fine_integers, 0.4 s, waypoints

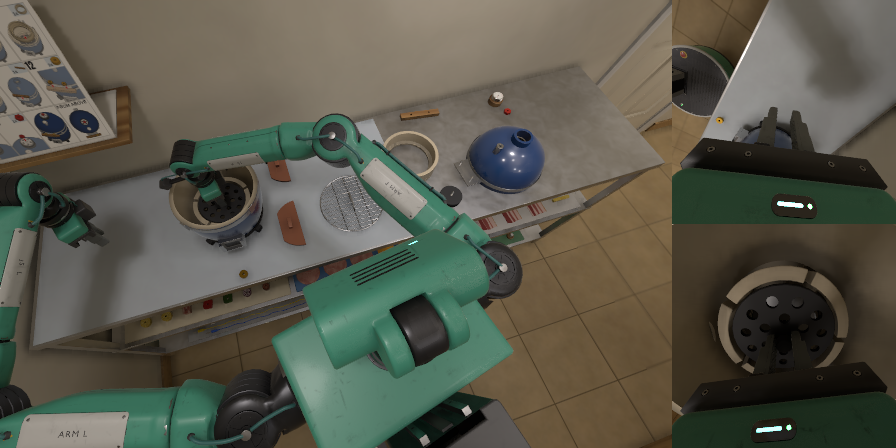R 638 176 111, 0 -4 -100, 100 -1 0, 21. L 586 450 251, -1 0 -100, 97 23 -1, 19. Base. Camera 63 87 940, 37 -19 -91, -48 -87 -1
63824,17552,11075,22106,21913,-469,2112,58573,44990,25074,-19445,-24597,71,1925,0,0,0

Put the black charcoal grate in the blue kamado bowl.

63851,17784,10557,21639,21465,-1574,0,58561,45028,25047,-19446,-24598,80,1925,8,8,1
